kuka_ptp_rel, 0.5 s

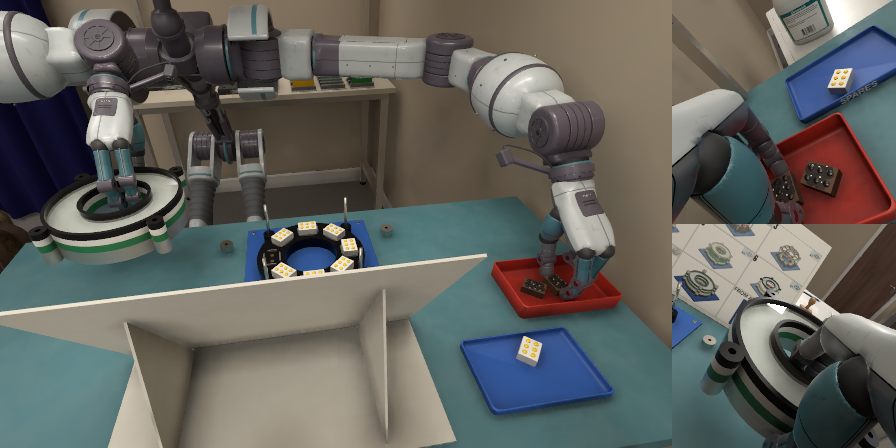R joints 137 36 -88 136 -123 93 -86, 600 9 138, 16 1 -99, 99 7 16, 48, tips 21 24 153, 33 91 155, 9 92 154. L joints 122 81 -88 78 85 -52 8, 764 734 19, 0 0 -100, -99 -16 0, 17, tips 22 -32 153, 23 -83 154, 9 -56 79. Torso joints 306. Base. Camera 1206 333 482, -81 5 -59, 7 100 -2

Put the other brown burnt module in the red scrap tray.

R: GRIP(32.7)
L: PTP_REL {A1 -0.10, A2 -0.06, A3 0.13, A4 -0.33, A5 0.93, A6 -0.01, A7 -1.60}
L: GRIP(20.0)
L: SET_thumb({thumb_x -1.2, thumb_y 12.1, thumb_z 2.0})
L: SET_index({index_x -1.1, index_y -12.1, index_z 2.0})
